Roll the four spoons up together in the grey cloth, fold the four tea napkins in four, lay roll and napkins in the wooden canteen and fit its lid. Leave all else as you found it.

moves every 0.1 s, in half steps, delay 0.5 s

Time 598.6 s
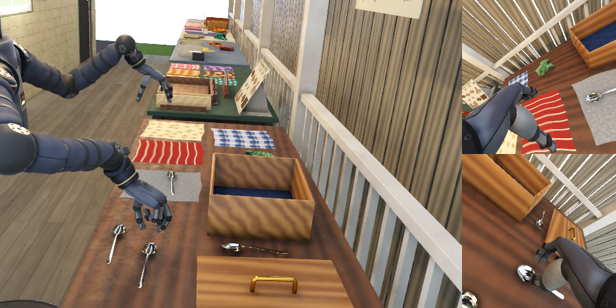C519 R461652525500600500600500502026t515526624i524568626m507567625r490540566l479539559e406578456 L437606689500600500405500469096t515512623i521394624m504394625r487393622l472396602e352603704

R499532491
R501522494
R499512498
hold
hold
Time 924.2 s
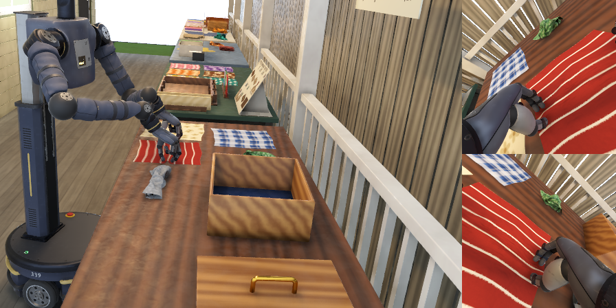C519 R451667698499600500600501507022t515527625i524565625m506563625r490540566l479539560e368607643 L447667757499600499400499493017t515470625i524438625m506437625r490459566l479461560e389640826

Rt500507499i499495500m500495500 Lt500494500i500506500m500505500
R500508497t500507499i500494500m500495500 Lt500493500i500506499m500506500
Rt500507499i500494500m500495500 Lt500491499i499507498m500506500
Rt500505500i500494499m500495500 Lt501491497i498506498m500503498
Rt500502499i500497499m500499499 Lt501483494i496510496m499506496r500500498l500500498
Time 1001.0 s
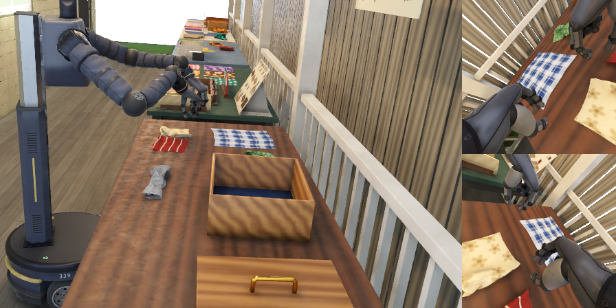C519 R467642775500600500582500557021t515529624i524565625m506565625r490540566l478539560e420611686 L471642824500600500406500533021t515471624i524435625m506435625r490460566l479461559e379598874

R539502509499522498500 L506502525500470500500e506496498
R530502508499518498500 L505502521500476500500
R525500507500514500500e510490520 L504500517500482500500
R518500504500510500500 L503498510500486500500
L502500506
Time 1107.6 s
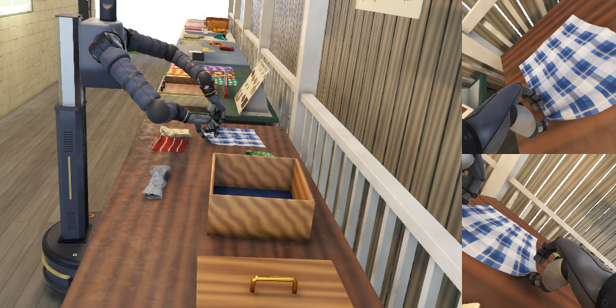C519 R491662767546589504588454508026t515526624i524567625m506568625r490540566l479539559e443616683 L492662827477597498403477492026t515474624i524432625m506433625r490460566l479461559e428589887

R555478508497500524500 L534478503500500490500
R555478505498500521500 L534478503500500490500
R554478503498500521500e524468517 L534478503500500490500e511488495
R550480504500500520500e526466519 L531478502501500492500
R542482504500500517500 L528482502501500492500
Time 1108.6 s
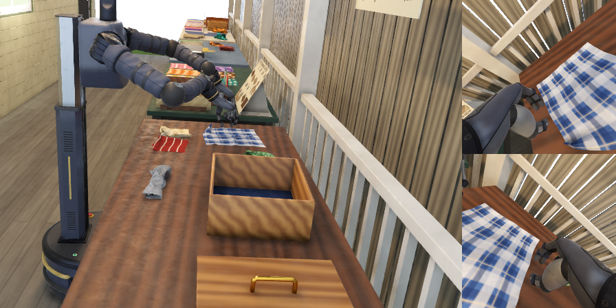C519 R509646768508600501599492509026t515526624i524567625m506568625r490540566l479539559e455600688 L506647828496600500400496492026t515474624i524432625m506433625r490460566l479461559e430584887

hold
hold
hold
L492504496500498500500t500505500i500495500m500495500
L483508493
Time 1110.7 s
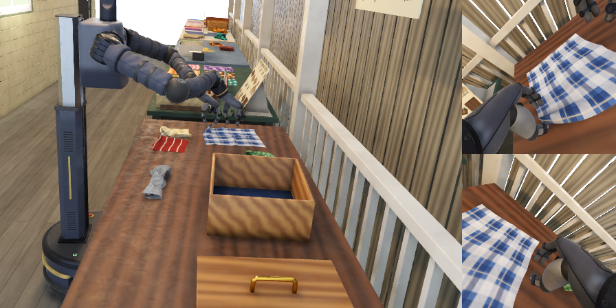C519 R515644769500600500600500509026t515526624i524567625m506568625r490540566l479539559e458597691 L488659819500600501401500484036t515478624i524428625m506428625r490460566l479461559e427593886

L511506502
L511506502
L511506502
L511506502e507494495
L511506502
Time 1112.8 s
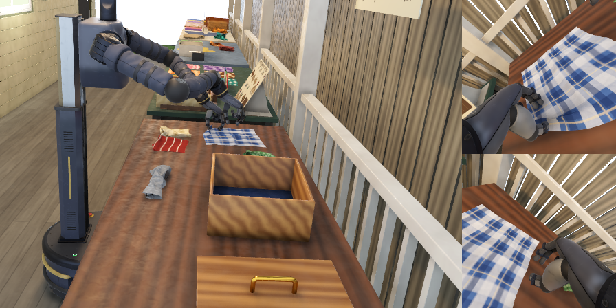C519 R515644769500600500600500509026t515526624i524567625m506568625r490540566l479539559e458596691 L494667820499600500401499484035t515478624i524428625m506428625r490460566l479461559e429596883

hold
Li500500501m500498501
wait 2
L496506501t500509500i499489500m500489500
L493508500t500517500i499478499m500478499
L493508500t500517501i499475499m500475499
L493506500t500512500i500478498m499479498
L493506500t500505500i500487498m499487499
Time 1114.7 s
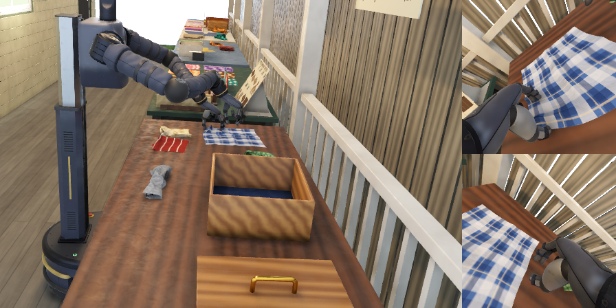C519 R515644769500600500600500509026t515526624i524567625m506568625r490540566l479539559e458596691 L490667819500600500401500484059t515484625i523410626m506408625r491459564l479461557e428597884

Lt500502500r500499500
Ll500500501
Lt500502500r500500502l500500502
Lr500500503l500500503
L497508502t500503500i500502500m500499500r500500502l500500502
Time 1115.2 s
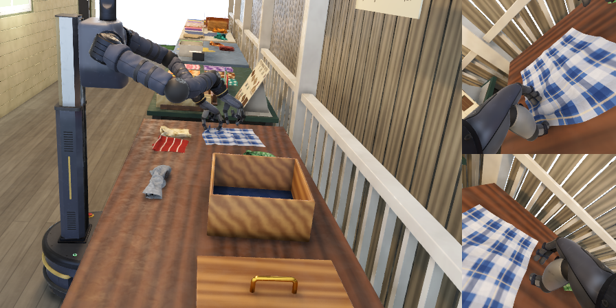C519 R515644769500600500600500509026t515526624i524567625m506568625r490540566l479539559e458596691 L489668819500600500401500484047t516479624i523416625m506417625r490460560l479460554e427597884

L500508503t500509501i500497500m500495501r500500502l500500502
L502508503t500515501i500493500m500491501r500501503l501501503
L504508502t500516500i500491500m500489500r500501503
L505510504i500491500m500489501r500500502l500500502
L507508503i500494500m500490501r500500501l500500501
L505508504t500502500i500495500m500492501r500500501
L505508504i500499500m500493501
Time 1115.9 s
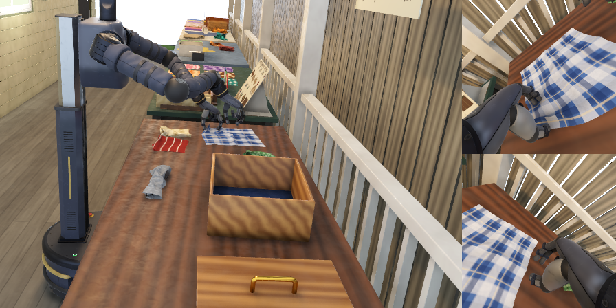C519 R515644769500600500600500509026t515526624i524567625m506568625r490540566l479539559e458596691 L489668819500600500401500484054t515486624i523416625m506417625r490459563l478460557e427597884

L505508504i500502500m500494501
L507506503m500495501
hold
L502506503
Lm500497501
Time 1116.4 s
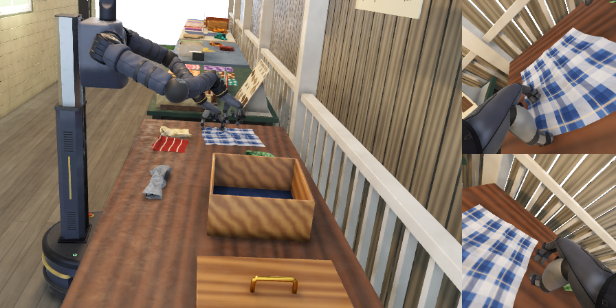C519 R515644769500600500600500509026t515526624i524567625m506568625r490540566l479539559e458596691 L491668819500600500401500484078t515499624i523405625m506408625r490460566l479461560e428597884

L501504502m500498501
hold
Lm500500501
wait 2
L496506501m501500500
L493506500m500501500
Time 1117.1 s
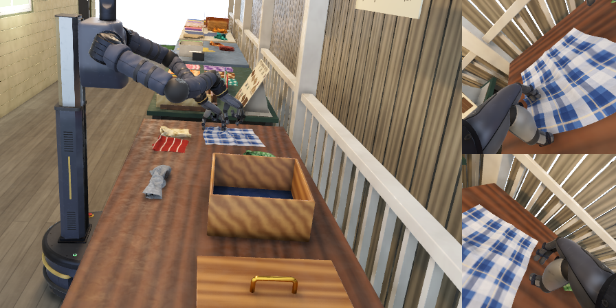C519 R515644769500600500600500509026t515526624i524567625m506568625r490540566l479539559e458596691 L492667820499600500401499484079t515500624i523407625m506404625r490460566l479461560e428597883

L488506501
L487504499m500503500
L486504498m500504500
L486506498
L487506499m500504501
L486504500m500504501
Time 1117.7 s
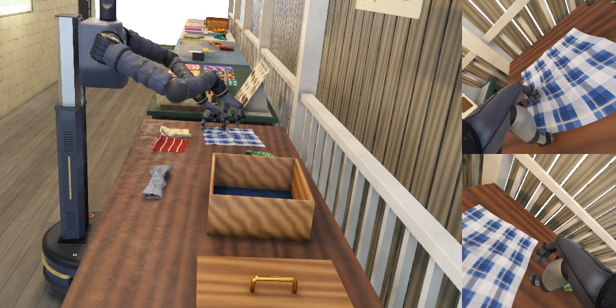C519 R515644769500600500600500509026t515526624i524567625m506568625r490540566l479539559e458596691 L491667819499600500401499484079t515500624i523407625m506404625r490460566l479461560e428597884

L487504499
hold
Lm500503500
hold
hold
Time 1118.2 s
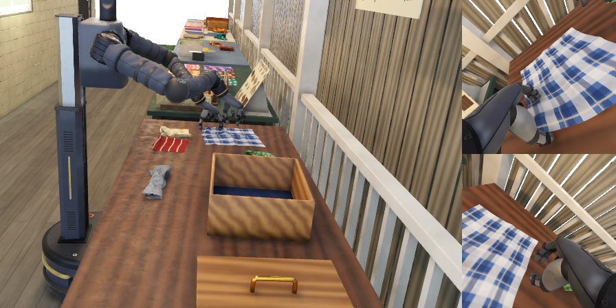C519 R515644769500600500600500509026t515526624i524567625m506568625r490540566l479539559e458596691 L489667819499600500401499484078t515500624i523407625m506405625r490460566l479461560e427597884

hold
L498496501
L498488501
L500476500500500500500m500499500
L501468502m500498500
L506462505
L513460508
L522462514m500499500
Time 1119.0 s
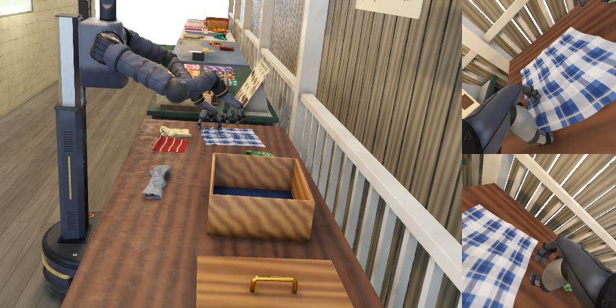C519 R515644769500600500600500509026t515526624i524567625m506568625r490540566l479539559e458596691 L487667819499600500401499484077t515500624i523407625m506408625r490460566l479461560e427597885

L530466518
L534470520e506474505
L536470519
L533472518
L529476516
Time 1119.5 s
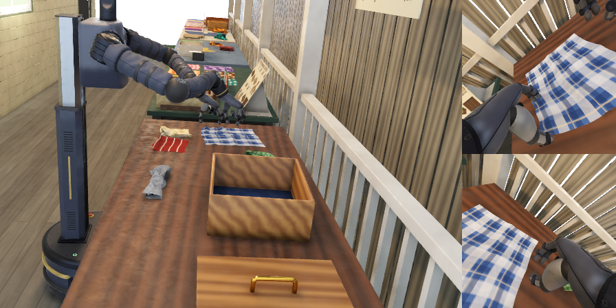C519 R515644769500600500600500509026t515526624i524567625m506568625r490540566l479539559e458596691 L488658820499600500401499484077t515500624i523407625m506408625r490460566l479461560e427594886

L526478516
L521482512
L516486508
L511490505
L505494504
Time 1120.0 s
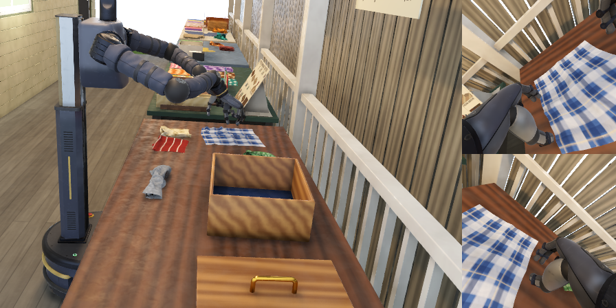C519 R515644769500600500600500509026t515526624i524567625m506568625r490540566l479539559e458597691 L497651824499600500401499484077t515500624i523407625m506407625r490460566l479461560e428588888

hold
hold
hold
R504510499500498500500t500495500i500505500m500504500 L504510499t500491500i500508500m500508500
R508520501498496501500 L509520499t500487500i500512500m500512500
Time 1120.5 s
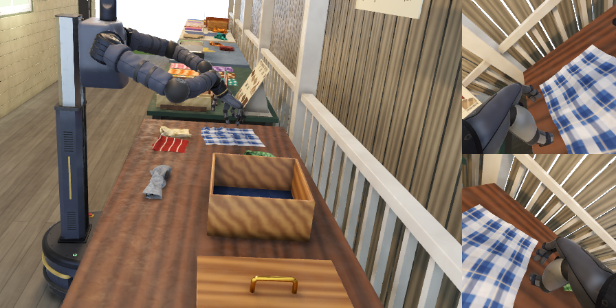C519 R515644769500600500600500509026t515526624i524567625m506568625r490540566l479539559e458597691 L503645828499600500401499484077t515500624i523407625m506407625r490460566l479461560e429585888

R510526503498494501500t500496500i500504500 L512524499500498500500t500488500i500512500m500512500
R511526505500494500500 L512524499t500489500i500512500m500512500
R511526505501494502500 L512524499t500490500i500510500m500510500
R510526503501494502500 L512524499500498500500i500505500m500505500
R510526503500496500500 L512524499t500498500i500504500m500504500e507506490
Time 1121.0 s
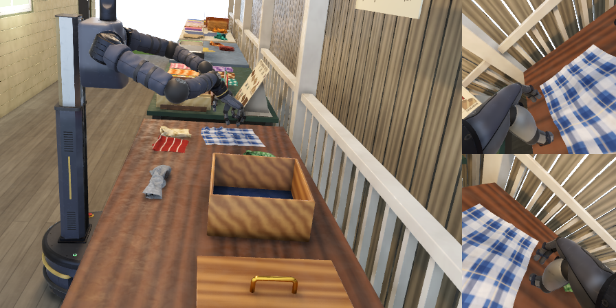C519 R515646769500600500600500510030t515524624i524570625m506569625r490540566l479539559e458597691 L504647828499600500401499484070t515496624i523411625m506411625r490460566l479461560e429586887

R510526503500496500500 L510526500t500501500i500501500m500501500e506506491
R510526503500496500500 L509526499t500497499i500503499m500504499r500500499l500500499e504508492
R507526503500496500500 L509526499500498500500t500498500i500501500m500501500r499500500l501500500
R504528502 L506526501t500495499i500503499m500503499l500500499
R503528500500498500500 L502528499t500500501i500499500m500499500r500500501l500500501
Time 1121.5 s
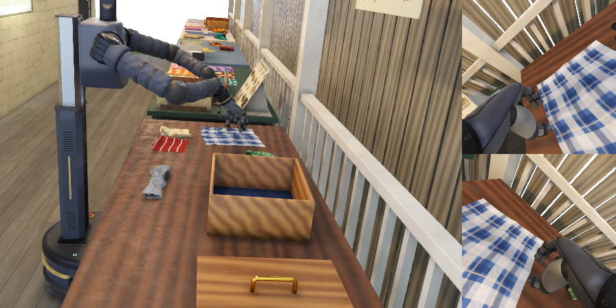C519 R518653770499600500599501515035t515522624i524572625m506572625r490540566l479539559e458599693 L507653828498600500402498482039t515480624i523426625m506426625r490460566l479461560e431589884

R501528502 L502528499i500499500
R500526500 L500526500
R498522501 L500522500l501500500
R500516500 L500516500
R500508500
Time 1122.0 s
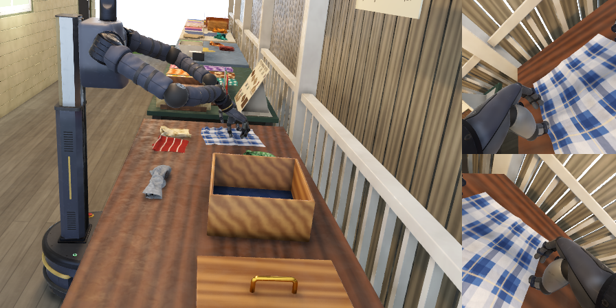C519 R520660770499600499598502518035t515522624i524572625m506572625r490540566l479539559e457602696 L509660828498600500402498481034t515478624i523429625m506429625r490460566l479461559e432592882

hold
L500500500
hold
R499500498
R499502498 L500502500
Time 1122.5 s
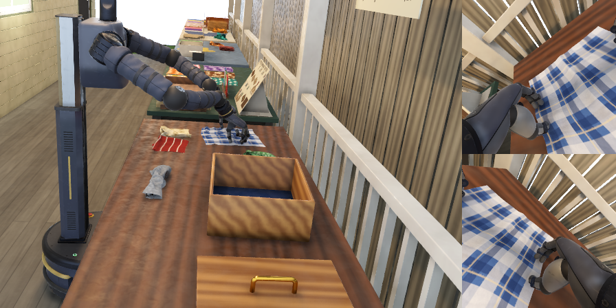C519 R520667770498600499598502519035t515522624i524572625m506572625r490540566l479539559e456605697 L510667828498600500402498481036t515479625i523428625m506428625r490460566l479461560e432595880

R500502500 L498504501
R500502500
R500504500 L500504500
R500504500 L500506500
R500504500 L500508500
R500506500
Rm500501501 Lt500499499m500499501
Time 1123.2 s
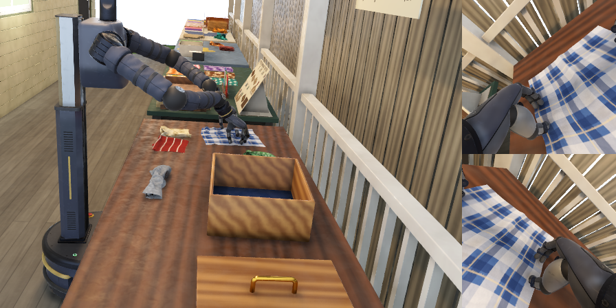C519 R520667770499600500598501519035t515522624i524572625m506572625r490540566l479539559e456605697 L510667828498600500402499481036t515479625i523428625m506428625r490460566l479461560e432596880

R500508500 Li501500501
Ri500500501
Rm501501501 L499508498498500501500i501499501
hold
Lt500501500
Rm500502500 L500510500
hold
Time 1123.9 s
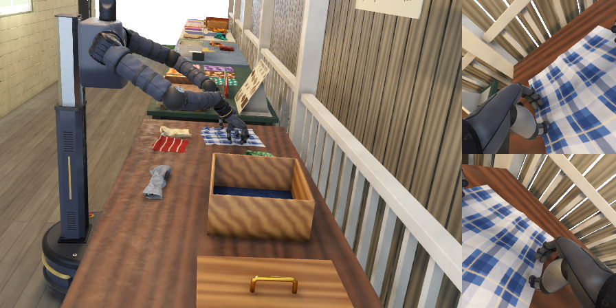C519 R520667770499600500598501519035t515521624i524572625m506571625r490540566l479539559e456606697 L510668828499600500402499481034t515478624i523429625m506429625r490460566l479461560e432596880

Ri501501500
Li500498500
Rt500504500i501495500m500496500 Lt500497500i500504500m500504500
Rt500505500i500495500m500495500 Lt500496500i500505500m500505500
Rt500505500i500494500
R499510498t500505500i499494500m500495500 L497508500t500497500i500506500m500505500
Rt500504500i500494500m500495500 Lt500497500i500506500m500505500
Rt500504500i500494500m500495500 Li500506500m500505500
Rt500504500i500494500m500495500 Lt500497500i500506500m500505500
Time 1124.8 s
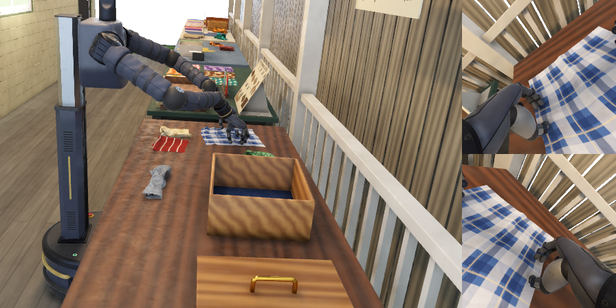C519 R520667771500600500598500519033t515523624i524570626m507571625r490540566l479539559e456606697 L510667828500600499402500481033t515477624i524430626m506430625r490460566l479461560e432596880

Rt500504500i500494500m500495500 Lt500497500i500506500m500505500
Rt500505500i500494500m500495500 Lt500497500i500506500m500505500
Rt500505500i500494500m500495500 L498510501t500496500i500506500m500505500
Rt500505500i500494500m500495500 Lt500496500i500506500m500505500
Rt500505500i500494500m500495500 Lt500496500i500506500m500505500
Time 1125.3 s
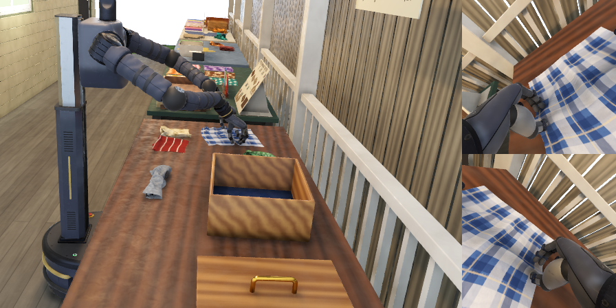C519 R521667771500600500598500519018t515529624i524562626m507563625r490540566l479539559e456606697 L510667828499600499402499481020t515473624i524438626m506438625r490460566l479461560e432596880

Rt500505500i500493499m500495500 Lt500496500i500506499m500505500
Rt500505500i500494499m500495500 Lt500495500i500506498m500505500
R499508498t499506500m500494500 L499508498t500495500m500505500
Rt499501499m500494499 L500508500t500495500m500504500
R500510500t500507498i498496499m499497499 Lt500494500m500503500
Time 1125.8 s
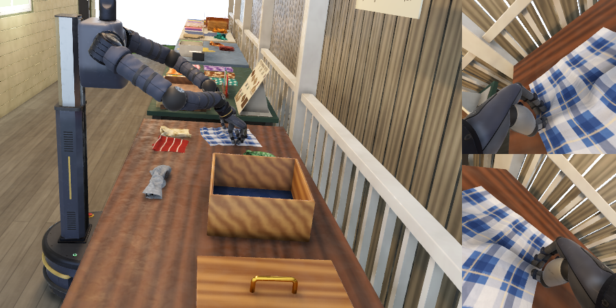C519 R521667771499600500598501519005t515535625i524554626m507557625r490540566l479539559e456606697 L510667828499600499402499481009t515469624i524446626m507444625r490460566l479461560e432596880

Rt501515495i497493497m499494496r500500498l500500498 Lt500493500
Rt502522492i496490496m498492495r500500497 Lt500493499
Rt502523492m499491495l501500497 Lt500491499
Rr500500497 L501510502t500491499i500497501
Rr500500497l501501497
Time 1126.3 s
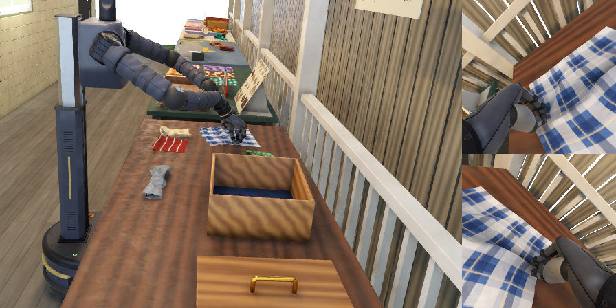C519 R520667771499600500598501519000t515536626i525550626m507551626r490540566l479539559e456606697 L509667828499600499402499481000t515464625i524453624m507452625r490460566l479461560e432596880

Lt501493497i499500500m499503498r500500499l500500499
Rr500500497l500500498 Lt502485495i498507498m499506497r500500497l500500498
Rl500500498 Lt502478492i497510497m499509495l500500497
Rr500501497l500500498 Lt502479492m499509495r500500497
Rl500501498 Li497509496r500500497l501500497
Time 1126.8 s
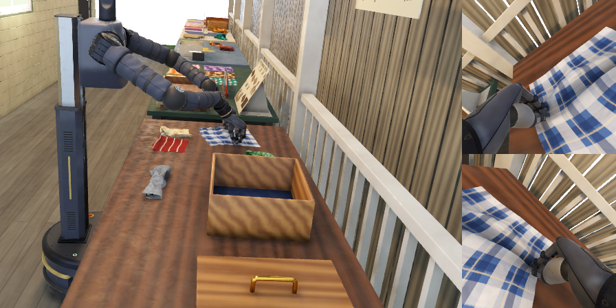C519 R520667771499600500598501519000t515538625i524548625m506550625r490540562l479539556e456606697 L509667827499600499402499481000t514460626i524451625m507452626r490460566l479461560e432596880

Rl500501498 Lr500500497
Rr499501499 Lr500500497l501499498
Rl500501499 Lr500500497l500500498
Rr500501499 Li496508497l500500498
Rr500501499 Lr500499497l500500498
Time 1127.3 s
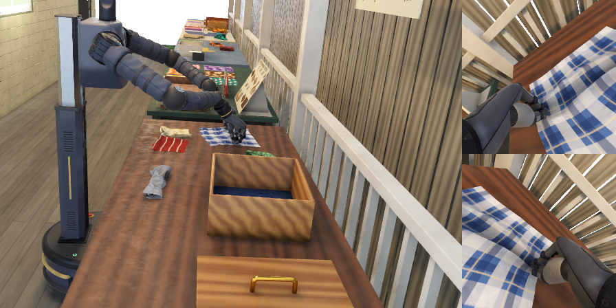C519 R520667771499600500598501519000t515538625i524548625m506550625r490540558l479540553e456606697 L509667828499600499402499481000t516457625i524451625m508453625r490460563l479461557e432596880

Ll500499498
Rr500501499
L501510502r499499499l500499499
Ll500499499
Lr499499499
R502508499 Lr500499499l500499499
L501512502
Ri497491496 Lr500498499
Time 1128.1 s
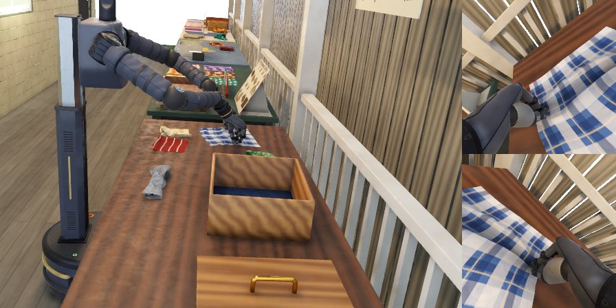C519 R520667771499600500598501519000t515538625i524548625m506550625r490543556l478542551e456606697 L509667828499600499402499481000t516457625i524451625m508453625r490459557l478459552e432596880

L501510502
R502510499
Ri496492497
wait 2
R502502499 L501506502
R502494499 L501502502
R503484500 L501496502
R502476499 L500490500
R500474497 L500484500
R500474500 L500482500
R501474502 L500484500i497509496
R502476499 L500486500
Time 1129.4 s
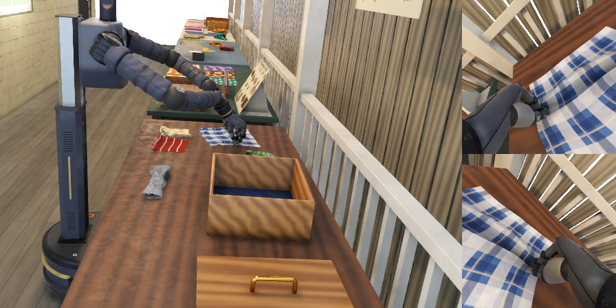C519 R520666771498600500598502519000t514539625i524548625m506550625r490543556l478542551e456606697 L509667828498600499402498481000t516457625i524451625m507453625r490457556l478458551e432596880

R500480500 L500490500501500502500
R500484500 L502492499t499500499i499499500m499496500r500501502l501501502
R500492500 L502494499r500502505l501502504
L500498500r500502507l501502506
Lt500493498i499503499m499501499r500501504l500501504
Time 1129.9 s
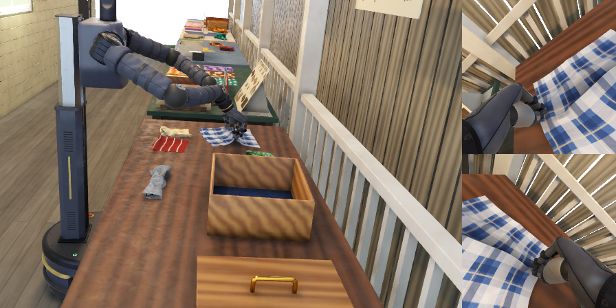C519 R521659770499600500598501519000t514539625i524548625m506550625r490543556l478542551e457603696 L509663828498600499402498481000t516457625i524451625m507453625r490457556l478458551e432594881

Lt500495499m500501500l500500501
hold
Li499502499
Lt500497499r500500501l501500501
hold
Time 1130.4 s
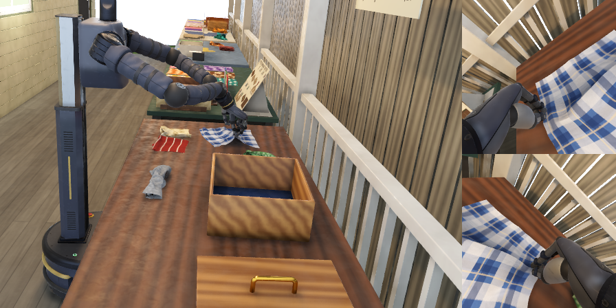C519 R521657770499600500598501519000t514539625i524548625m506550625r490543556l478542551e457602695 L510662828498600500402498481000t516458625i524449626m506450625r490459561l479460556e432593881

Lt500500499i500499500m500497500
Lt500510500i501490501m500487501r500500502l500500502
Lt499522500i501481501m500481501r500501503
Lt499525500i501479500m500478500r500501503
Lt499517500i499483499m500484500l500500501
Li499491499
Ll500501501
hold
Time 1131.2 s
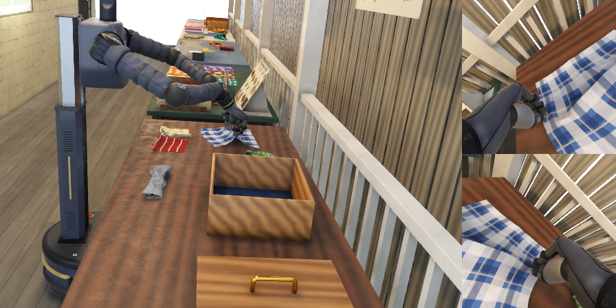C519 R521657771499600500598501519000t514539625i524548625m506550625r490543556l478542551e457602695 L510662828498600500402498481000t516459624i524447626m506447625r490459563l479460557e432593881

hold
hold
hold
hold
L492502496
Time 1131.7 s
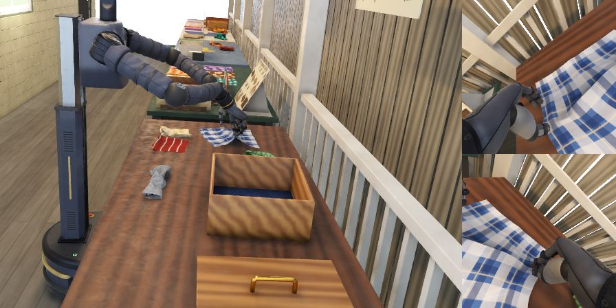C519 R521657771499600500598501519000t514539625i524548625m506550625r490543556l478542551e457602695 L510662828498600500402498481043t515482625i524424626m506424626r490460566l478460559e432593881

L483506490499500498500
L482514488
L483518490
L489518491
L497516495
L499510498
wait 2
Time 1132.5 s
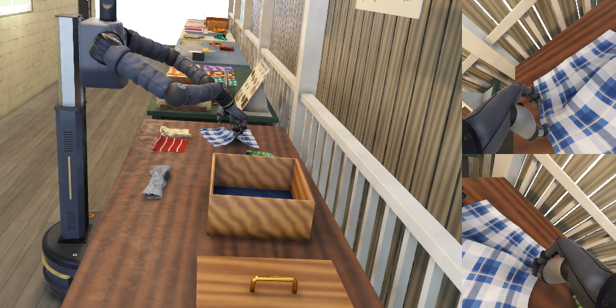C519 R521657771499600500598501519000t514539625i524548625m506550625r490543556l478542551e457602695 L507663826499600499402498481043t515482625i524424626m507424626r490460566l478461560e431595881

hold
L500502500
L500506500
L500506500
L498508501
hold
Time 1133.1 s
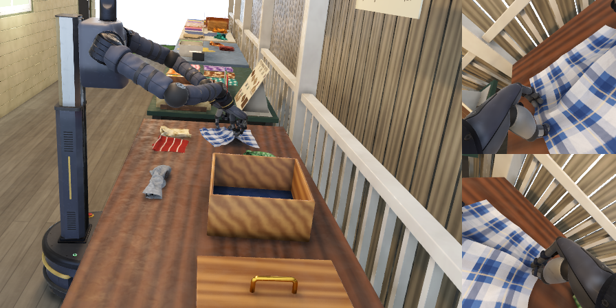C519 R521657771499600500598501519000t514539625i524548625m506550625r490543556l478542551e457602695 L505667825498600499402498481043t515482625i524424626m507424626r490460566l478461560e431597881

L498508501m500499500
hold
L498508501501500502500
hold
L498510501
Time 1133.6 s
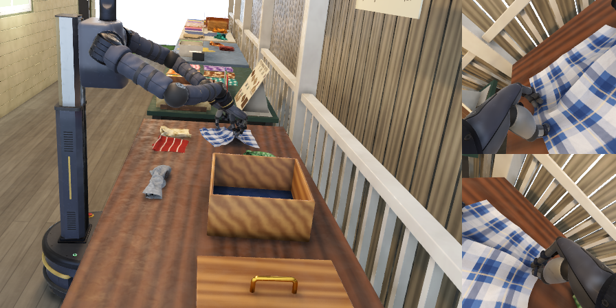C519 R520657770499600500598501519000t514539625i524548625m506550625r490543556l478542551e457602695 L506667825499600499402499481043t515482625i524424625m506424625r490460566l478461560e431597881

Lm500498501
Lt501500499
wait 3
Li501499500
L498508501t500496500i500505500m500504500
hold
Lm500504500
Lt500497500i500505500m500504500
Li500505500m500504500
L496510501t500497500m500504500
Li500505500m500504500
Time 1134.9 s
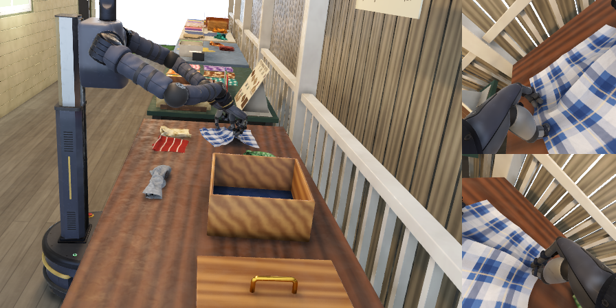C519 R520657770499600500598501519000t514539625i524548625m506550625r490543556l478542551e457602695 L506668825500600500402500481042t515482624i524424625m506425625r490460566l478461560e431597880

Lt499497500i500505500m500504500
Lm500504500
Lt500497500i500505500m500504500
L497512502t500497500i500505500m500504500
Li500505500m500504500
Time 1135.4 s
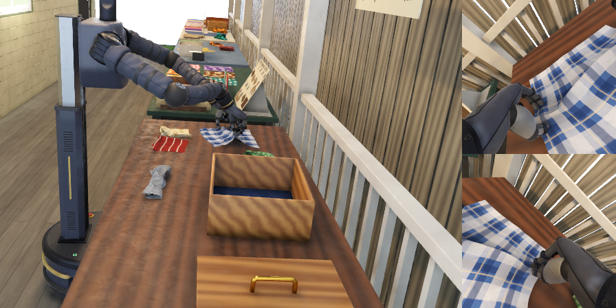C519 R520657770499600500598501519000t514539625i524548625m506550625r490543556l478542551e457602695 L506668825500600500402500481031t516477624i524430625m506431625r490460566l478461560e431597880

L496510501t500497500i500505500m500504500
Lt500497500i500505500m500504500
Lt500496500i500505500m500504500
Lt500496500i500505500m500504500
L497512502t500496500i500505500m500504500
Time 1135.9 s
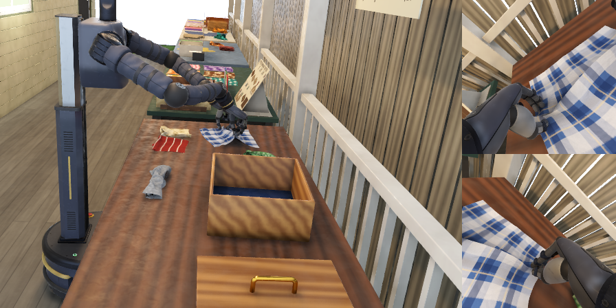C519 R520657770499600500598501519000t514539625i524548625m506550625r490543556l478542551e457602695 L506667825500600500402500481022t515474624i524436625m506437625r490460566l478461560e431598880

Lt500496500i500505500m500504500
Lt500496500i500505500m500504500
Lt500496500i500505500m500504500
Lt500496500i500504499m500504500
Lt500496500i500504499m500504500
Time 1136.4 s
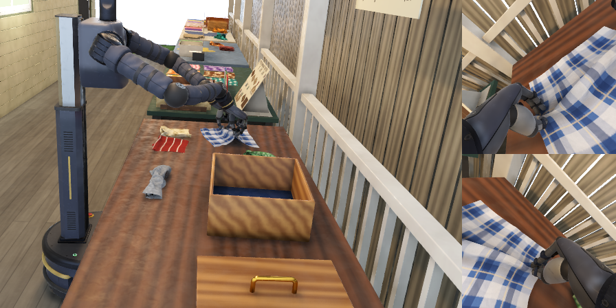C519 R520657770499600500598501519000t514539625i524548625m506550625r490543556l478542551e457602695 L506668825500600500402500481011t515469624i524443625m506443625r490460566l478461560e431598880

Lt500495500m500505500
Lt500496499i499501500m500502499
Lt501488496i498505498m499505497r500500498l501499498
L496510501t501481493i497508497m499508495r500500497
Lt502481493i497509496l501499497
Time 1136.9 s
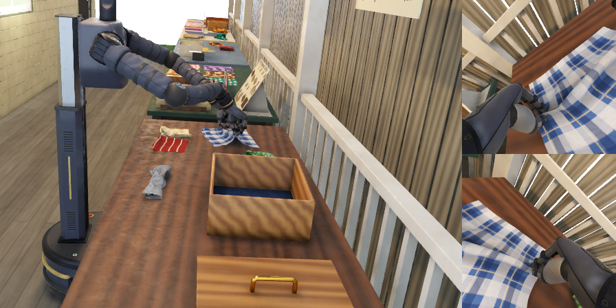C519 R520657770499600500598501519000t514539625i524548625m506550625r490543556l478542551e457602695 L506668825500600499402499481000t515465624i524451625m506449625r490460566l478461560e431598880

L500510503m499509496r500500497
Lr500500497l500500498
Ll500500498
Lr500500497l500500498
Li497508497l500499498
